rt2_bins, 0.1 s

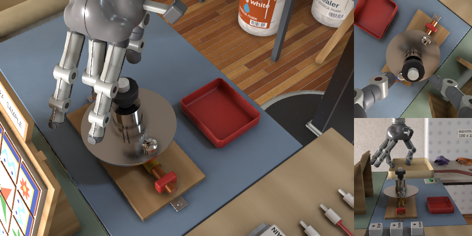R 702 -95 1058, 0 0 -100, 87 50 0, 58, tips 0 -43 176, 30 125 157, 0 39 178, -30 125 157. Camera 890 298 1515, -36 -47 -80, -80 60 0

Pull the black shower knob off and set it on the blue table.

0 127 128 119 128 128 128 190 128 133 128 128 128 128 128 126 128 128 128 128
